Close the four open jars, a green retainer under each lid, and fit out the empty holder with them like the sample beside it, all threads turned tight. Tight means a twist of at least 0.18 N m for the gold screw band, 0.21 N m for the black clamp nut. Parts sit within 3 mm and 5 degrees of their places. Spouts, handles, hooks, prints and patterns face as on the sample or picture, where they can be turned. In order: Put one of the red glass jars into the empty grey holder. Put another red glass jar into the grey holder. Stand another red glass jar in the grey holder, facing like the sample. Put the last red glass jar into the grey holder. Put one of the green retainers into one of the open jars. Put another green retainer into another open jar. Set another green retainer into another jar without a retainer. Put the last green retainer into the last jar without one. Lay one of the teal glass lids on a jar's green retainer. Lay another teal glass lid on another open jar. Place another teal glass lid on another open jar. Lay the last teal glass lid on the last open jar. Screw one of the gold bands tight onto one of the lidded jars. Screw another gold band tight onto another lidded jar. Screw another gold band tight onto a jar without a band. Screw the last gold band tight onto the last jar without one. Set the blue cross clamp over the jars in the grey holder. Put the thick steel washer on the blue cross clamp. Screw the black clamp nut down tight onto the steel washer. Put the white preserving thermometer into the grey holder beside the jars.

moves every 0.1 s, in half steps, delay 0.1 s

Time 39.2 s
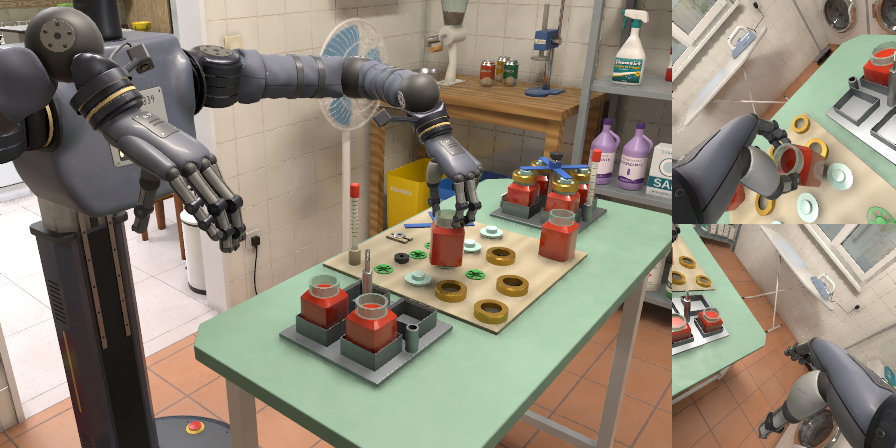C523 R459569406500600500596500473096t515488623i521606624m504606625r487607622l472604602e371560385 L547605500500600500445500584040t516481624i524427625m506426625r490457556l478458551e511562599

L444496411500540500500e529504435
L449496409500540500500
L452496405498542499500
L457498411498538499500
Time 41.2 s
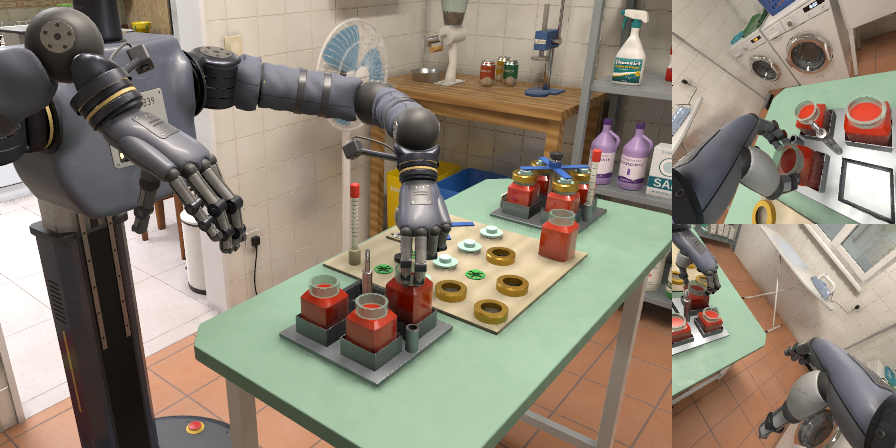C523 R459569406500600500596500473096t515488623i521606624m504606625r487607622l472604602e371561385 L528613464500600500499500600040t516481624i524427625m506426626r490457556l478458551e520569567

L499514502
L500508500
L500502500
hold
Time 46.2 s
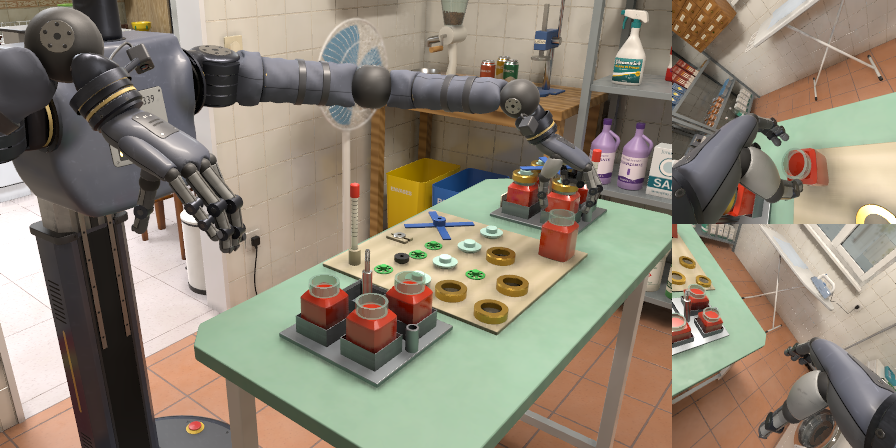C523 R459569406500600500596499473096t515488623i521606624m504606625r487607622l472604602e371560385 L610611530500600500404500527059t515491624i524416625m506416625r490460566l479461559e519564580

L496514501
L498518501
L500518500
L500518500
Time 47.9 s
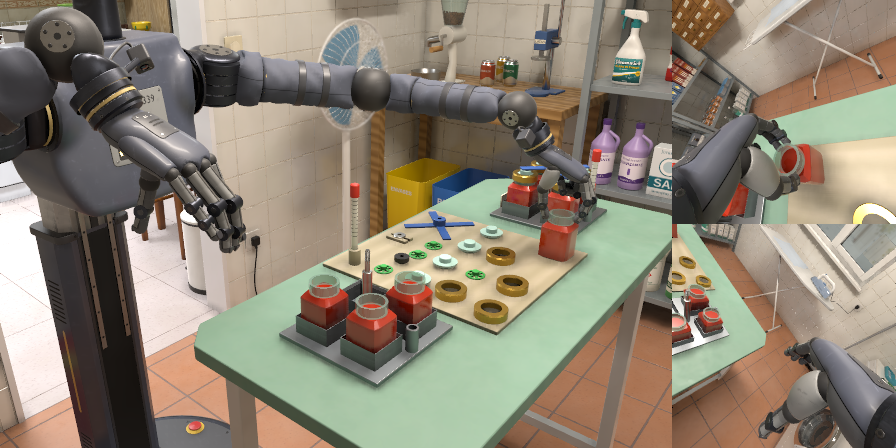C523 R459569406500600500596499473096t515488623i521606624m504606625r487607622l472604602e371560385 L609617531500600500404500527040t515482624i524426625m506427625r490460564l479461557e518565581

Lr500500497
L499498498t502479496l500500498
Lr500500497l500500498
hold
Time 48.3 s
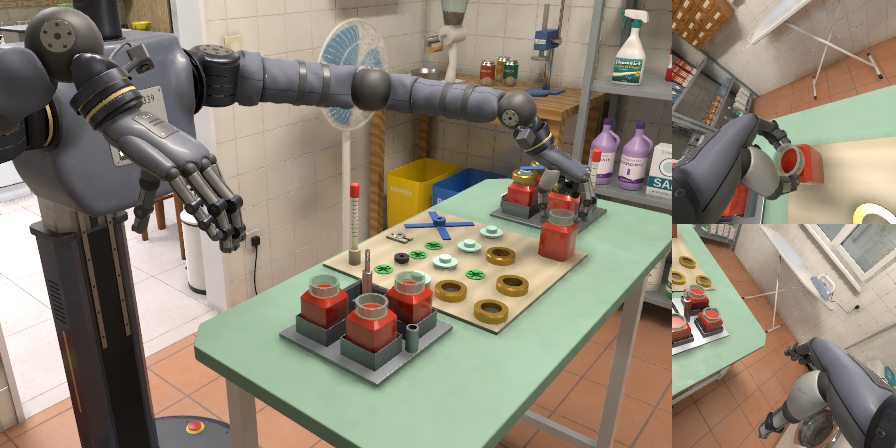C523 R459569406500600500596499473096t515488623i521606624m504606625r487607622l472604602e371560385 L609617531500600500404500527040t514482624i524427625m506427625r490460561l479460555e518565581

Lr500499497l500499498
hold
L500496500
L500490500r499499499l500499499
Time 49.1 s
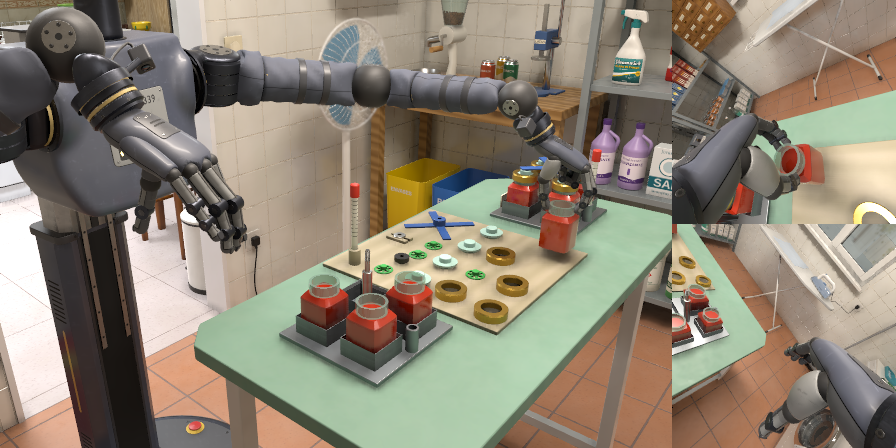C523 R459569406500600500596500473096t515488623i521606624m504606625r487607622l472604602e371560385 L609610530500600500404500527040t515482624i524427625m506427625r490458557l478458551e518563582

L429466488
L409482483
L396496477
L394498472
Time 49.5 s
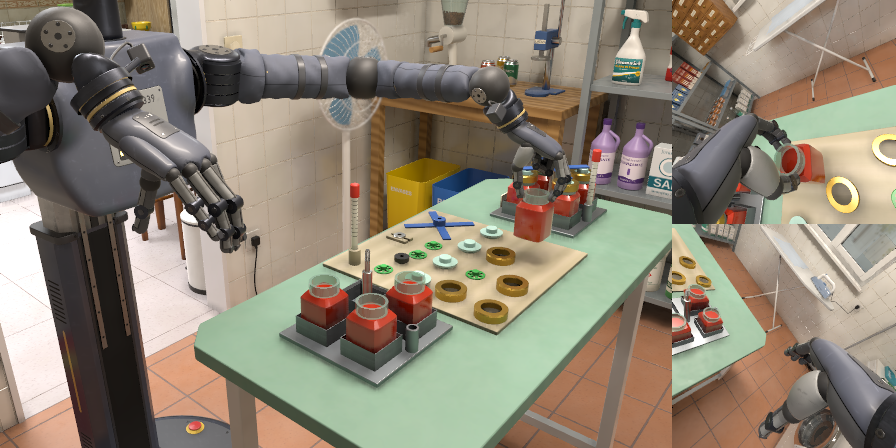C523 R459569406500600500596500473096t515488623i521606624m504606625r487607622l472604602e371560385 L592604527501600500404501527040t515482624i524427625m506427625r490457556l478458551e515561592

L393498467e485490531
L396498464
L399498461
L400498457
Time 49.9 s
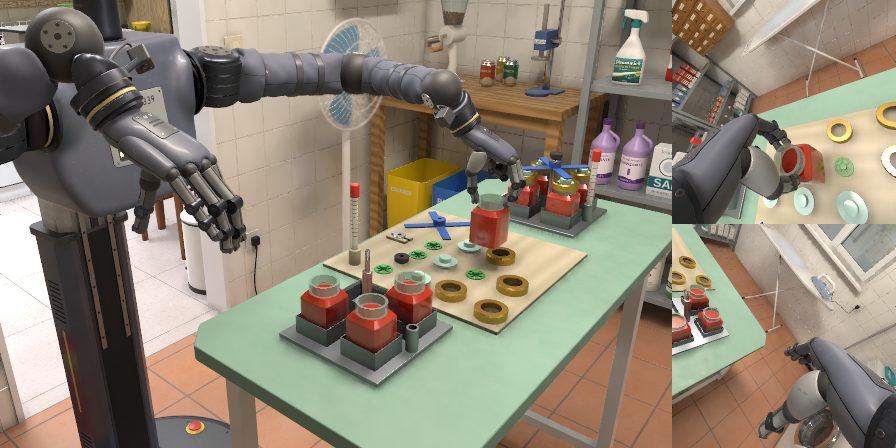C523 R459569406500600500596500473096t515488623i521606624m504606625r487607622l472604602e371560385 L569605520501600500404501527040t515482624i524427625m506427625r490457556l478458551e511560600

L401498453
L405500448
L406498444
L408498443e522506450
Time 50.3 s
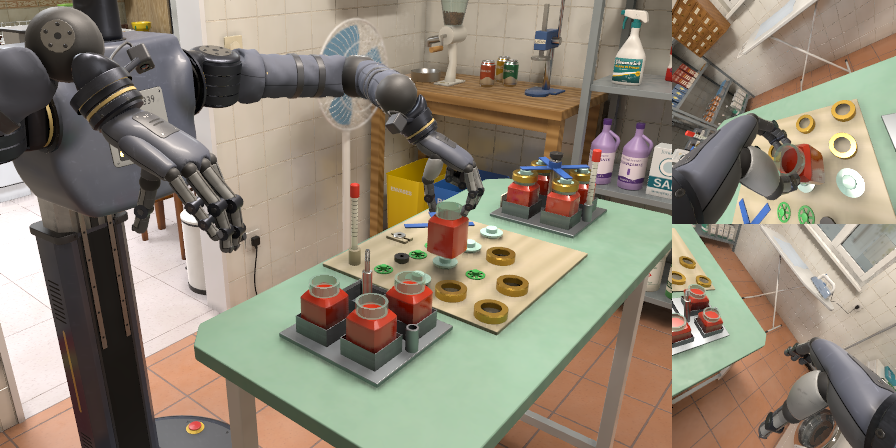C523 R459569406500600500596500473096t515488623i521606624m504606625r487607622l472604602e371560385 L546605508501600500404501527040t515482624i524427625m506427625r490457556l478458551e513562596

L411498439e526506439
L412498436e528506425
L413498432e527510418
L416498428e524512403
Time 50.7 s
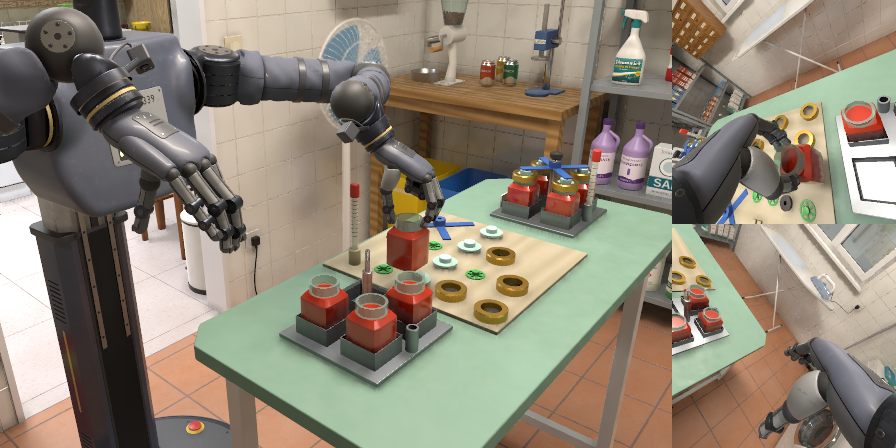C523 R459569406500600500596500473096t515488623i521606624m504606625r487607622l472604602e371560385 L529605496501600500404501527040t515482624i524427625m506427625r490457556l478458551e517563585

L424498431e518510401
L435500438e511508410
L451504453
L472508473
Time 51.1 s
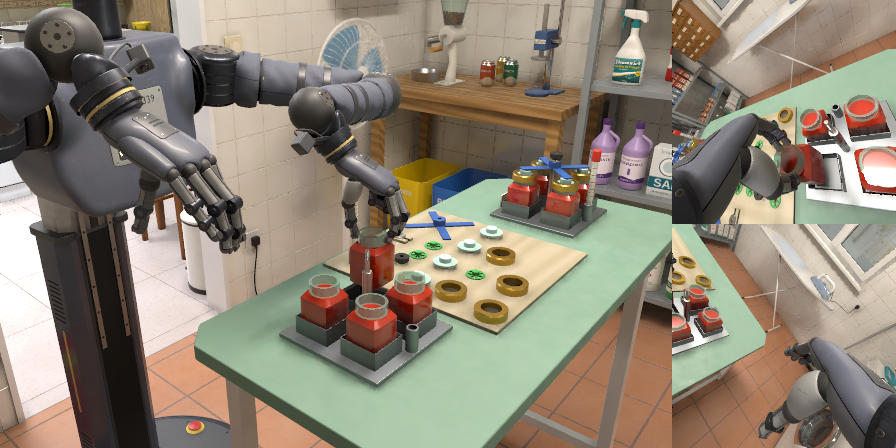C523 R459569406500600500596500473096t515488623i521606624m504606625r487607622l472604602e371560385 L513605482501600500404501527040t515482624i524427625m506427625r490457556l478458551e521565565

L489508488
L497504497
hold
hold
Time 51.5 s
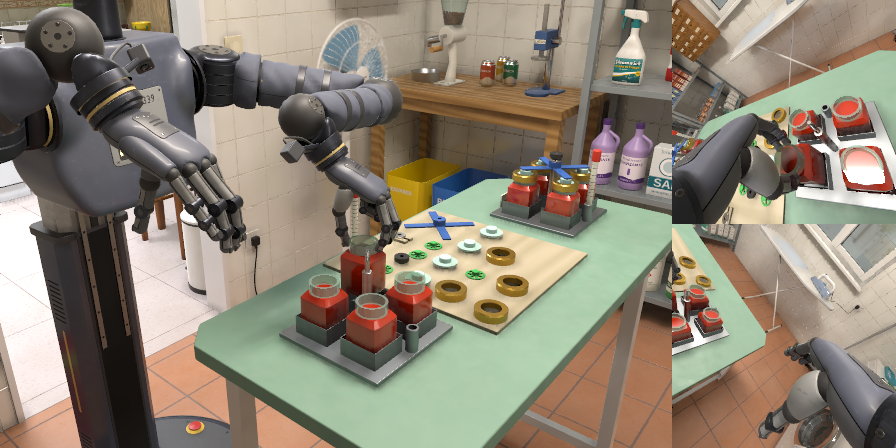C523 R459569406500600500596500473096t515488623i521606624m504606625r487607622l472604602e371560385 L511607479500600500404500527040t515482624i524427625m506427625r490457556l478458551e521567559

hold
L499502504500502500500
L500508506500504500500
L500514506
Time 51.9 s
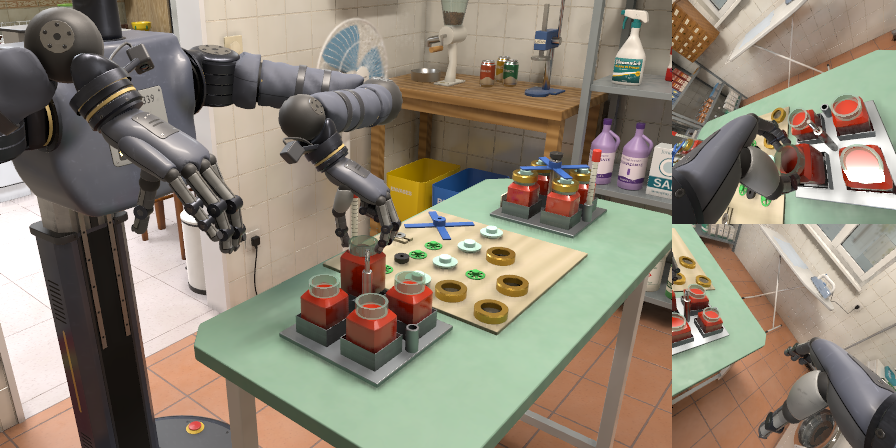C523 R459569406500600500596500473096t515488623i521606624m504606625r487607622l472604602e371560385 L511607480500600500404500528040t515482624i524427625m506427625r490457556l478458551e521567559

L499520504
L498522499
L500522500
L500520500
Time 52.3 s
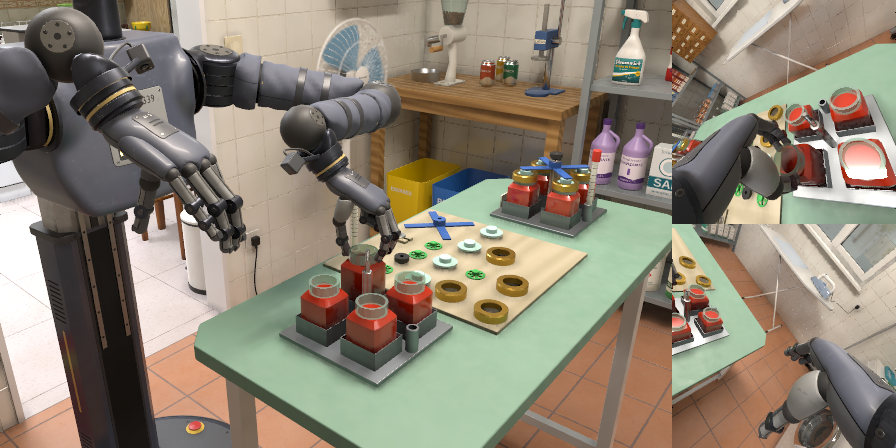C523 R459569406500600500596500473096t515488623i521606624m504606625r487607622l472604602e371560385 L511612480500600500404500529040t515482624i524427625m506427625r490457556l478458551e520569561

L500516500
L498510499
L498506499
L500502500
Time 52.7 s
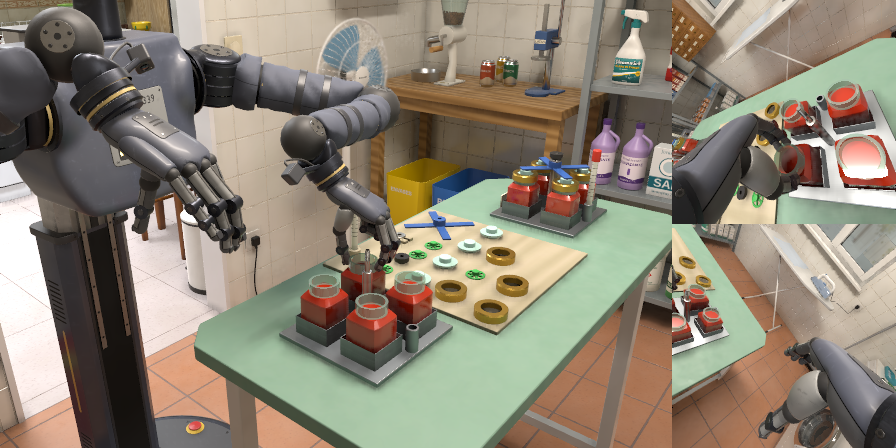C523 R459569406500600500596500473096t515488623i521606624m504606625r487607622l472604602e371560385 L511616480500600500404500529040t515482624i524427625m506427625r490457556l478458551e520571561

L499502502t501484497i499508499m499508498
L499500502t500494499i500503499m500503499
L499498502t500501500i500499500m500499500
Lt500502500i500498500m500498500
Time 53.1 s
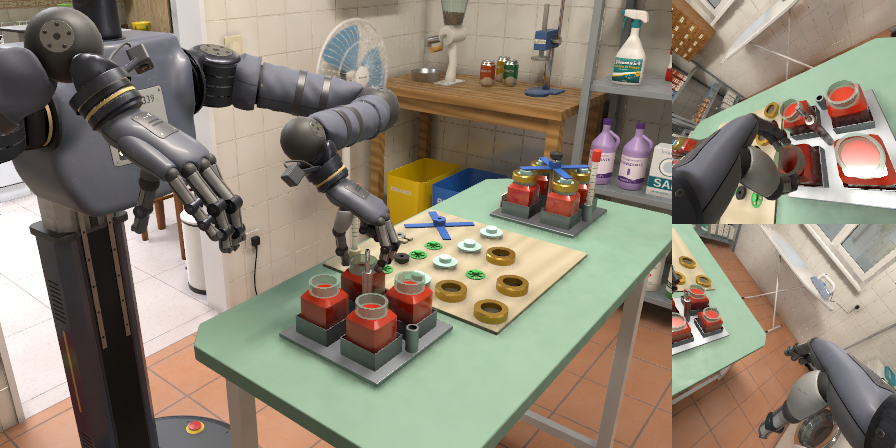C523 R459569406500600500596499473096t515488623i521606624m504606625r487607622l472604602e371560385 L511616480500600500404500529041t515483624i524426625m506427625r490457556l478458551e520571561

L500498500t500503500i500497500m500497500
Lt500504500i500496500m500496500
Lt500506500i500493500m500492500r500501502l501502502
Lt500504500r500502506l500501503
Lt500502500r500500505l501502506
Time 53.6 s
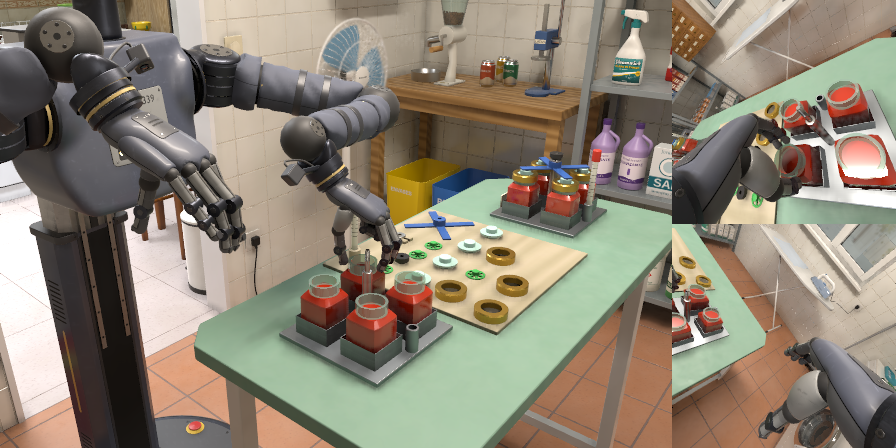C523 R459569406500600500596499473096t515488623i521606624m504606625r487607622l472604602e371560385 L511616480500600500404500529052t515488624i524421625m506421626r490458557l478459552e520571561

Lr500501503
L500498500t500499500r500500502l500500503
L500494500r500500502l500500502
L500484500r500500502l500500502
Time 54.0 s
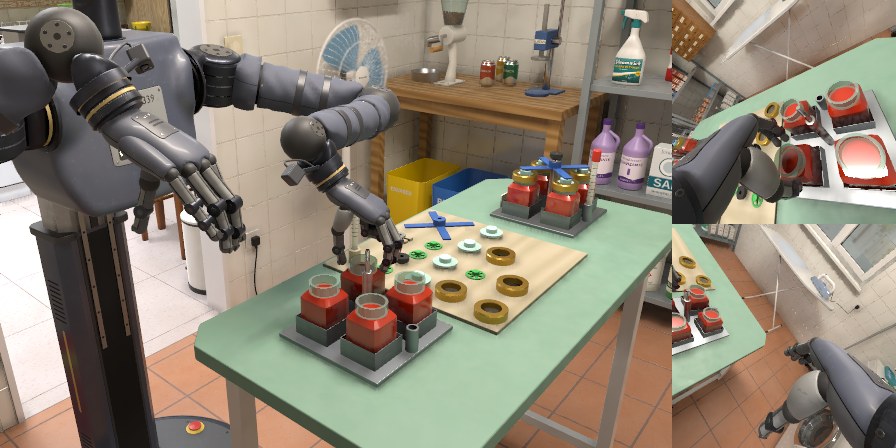C523 R459569406500600500596499473096t515488623i521606624m504606625r487607622l472604602e371560385 L511616480500600500404500529057t515490624i524418625m506417626r490459562l479460557e520571561

L500476500r500500502
L498476501r500500502e504482499
L500482500r500500502
L500490500r500501501
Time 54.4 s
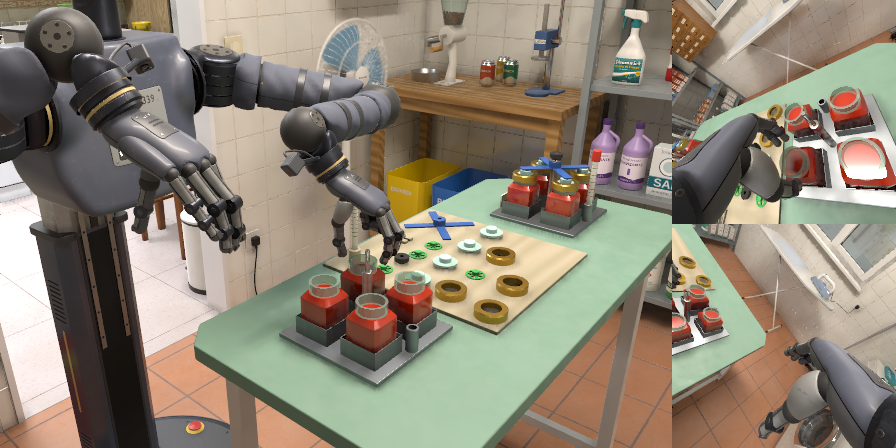C523 R459569406500600500596499473096t515488623i521606624m504606625r487607622l472604602e371560385 L511612480500600500404500529057t515489624i524418625m506417626r490459565l479461559e520569561

hold
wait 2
Lt500501500i499498501m500501499
Lt500506501i498492502m499515494
Lt500515501i495484501m499533477
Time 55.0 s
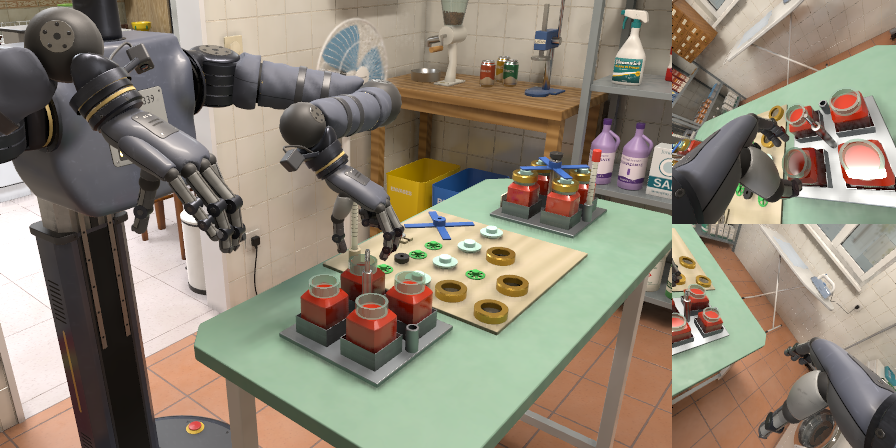C523 R459569406500600500596499473096t515488623i521606624m504606625r487607622l472604602e371560385 L511610480500600500404500529057t515489624i524417625m506417625r490460566l479460559e521568561

Lt500519499i494484499m500535459
Lt500516498i494486497m500522458
Li498493498m500507474
Li498496499m501502493
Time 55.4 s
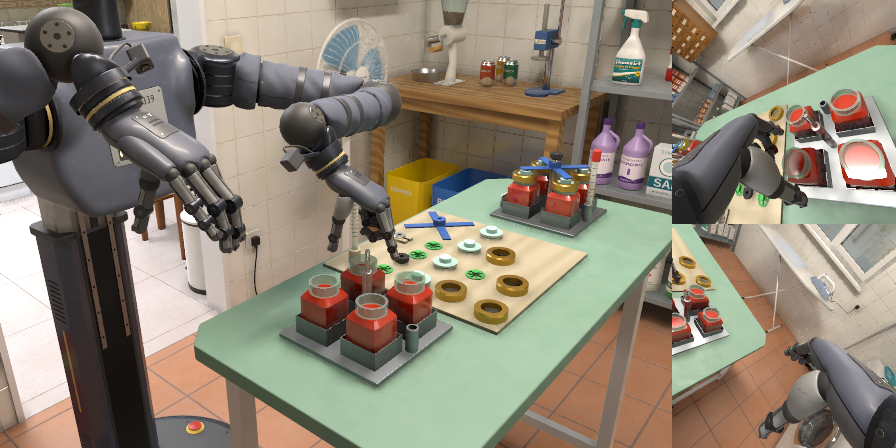C523 R459569406500600500596499473096t515488623i521606624m504606625r487607622l472604602e371560385 L511610480500600500404500529066t515508624i517398625m505455585r490460566l479460559e521568561

Lm501500497
Lt500498501i498501500
L501500502t500487501i499508501
L503500505t500486501i499512501
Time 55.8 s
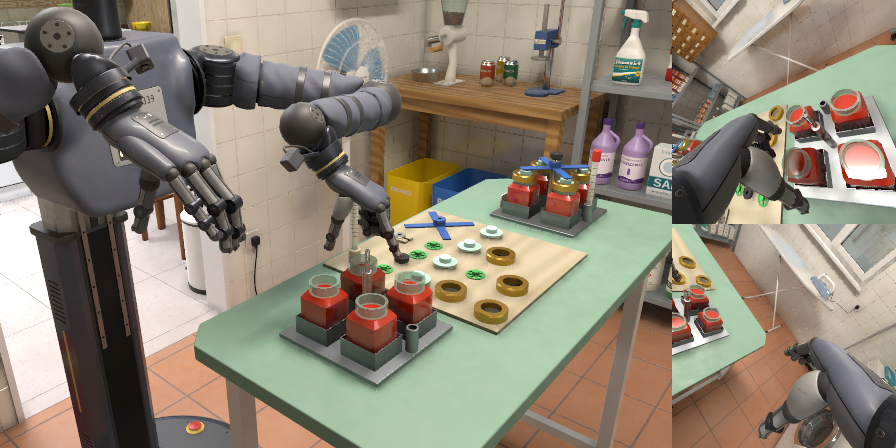C523 R459569406500600500596499473096t515488623i521606624m504606625r487607622l472604602e371560385 L511610480500600500404500529069t515511623i515397625m506456575r490460566l479460559e521568561

L508500515t500488501i500510500
L516500525500498500500
L521500537500496500500t500498497i500507489
L525500544500494500500t501495493i501511484
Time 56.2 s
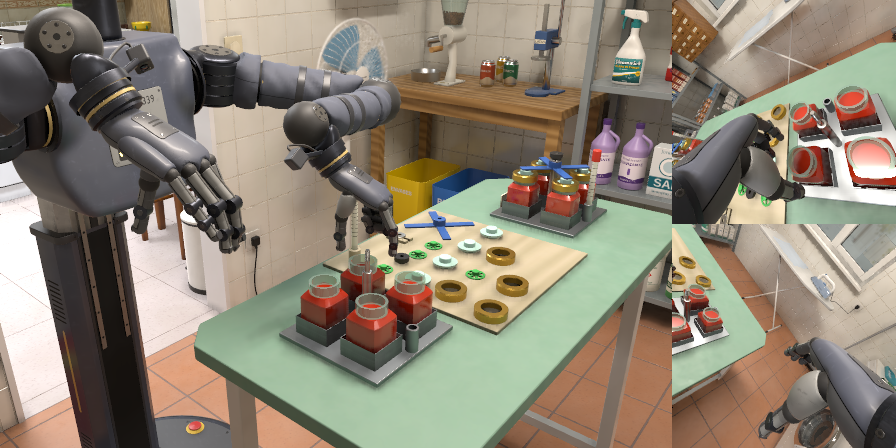C523 R459569406500600500596499473096t515488623i521606624m504606625r487607622l472604602e371560385 L513610483501600500404500528049t515497625i515410626m507456575r490460566l479460559e521568565

L528500547500494500500t500491486i501510484
L528500549500494500500t501490484i502510491
L528500549500494500500t501489488i501510497
L528498547500496500500t501488494i501507499
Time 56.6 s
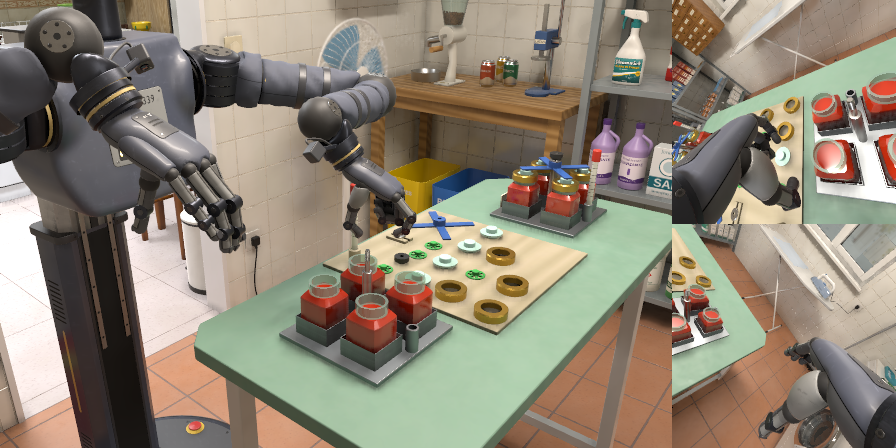C523 R459569406500600500596499473096t515488623i521606624m504606625r487607622l472604602e371560385 L518610493500600500403500524032t516487612i516423608m507456575r490460566l479460559e519567576

L530500548500496500500t501490498i501505500e484484556
L528502547500494500500t500497500i500501500
R500500500 L528510547500494500500t500501499i501504499m500500498r500500499l500500499
L528520549500494500500t500502500i500503500m500500499r500500501l500501500
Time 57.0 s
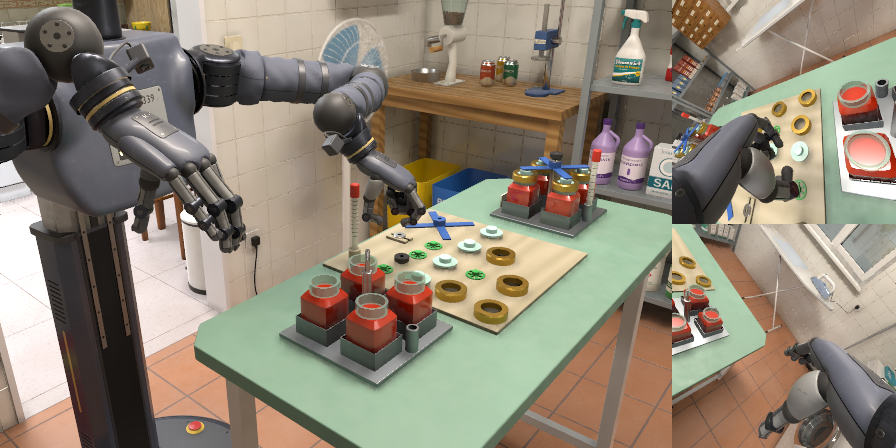C523 R459569406500600500596499473096t515488623i521606624m504606625r487607622l472604602e370560385 L525611504500600500402500520017t517475607i517431608m507456575r490460566l479460559e516564589

L528530549500494500500t500497500r500500501
L528540547500496500500m500500501r500500501
L528546547500496500500
L529546550500494500500t501497498i501504498m500500499r500500499l501499499
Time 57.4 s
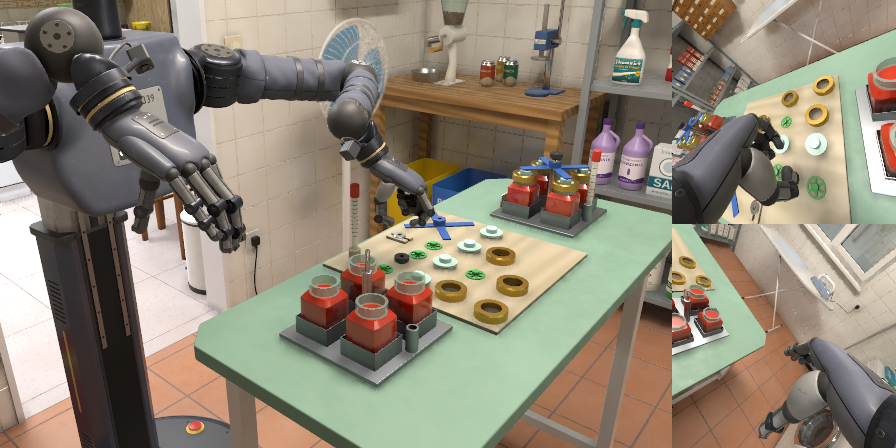C523 R459569406500600500596499473096t515488623i521606624m504606625r487607622l472604602e371560385 L531617514500600500401500517014t517475607i517434608m507456574r490460566l478461559e510564600

L529546550500494500500t501498500i500499500m499500500r500499500l501500500
L528546547500494500500t500498499i500502499m500500499r500500499
L525542543500494500500t500500501i499498501m500500501r500500501l500500501
L523536538
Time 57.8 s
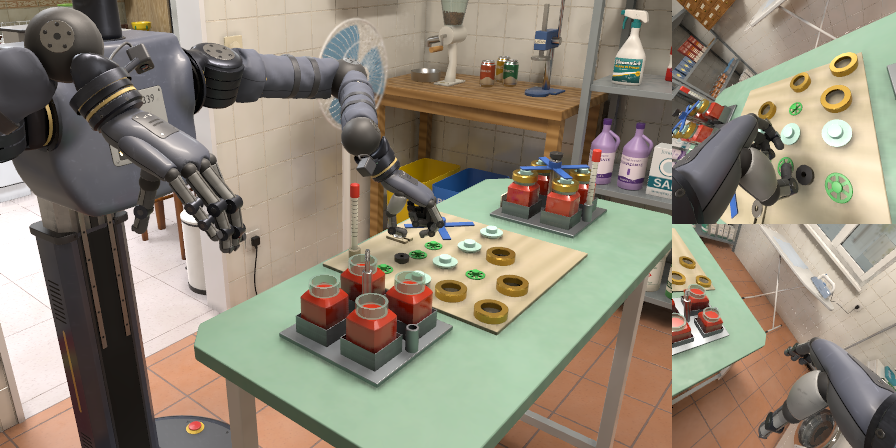C523 R459569406500600500596499473096t515488623i521606624m504606625r487607622l472604602e371560385 L538628526500600500401500512011t517472606i518435607m506456573r490460566l479461559e504564609

L515526527500498500500
L508514515500498500500
L504506507r500500499
hold
